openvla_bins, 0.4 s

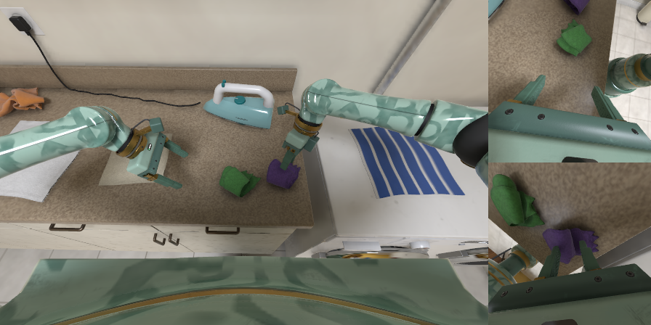R 134 -2 595, -22 72 66, 58 -45 68, 37. L -177 17 535, 57 43 70, -1 85 -52, 89. Base. Head 0 58. Camera 1460, 0 -53 -85

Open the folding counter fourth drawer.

122 131 104 151 135 111 116 128 128 128 128 128 128 207 128 128 128 128 128
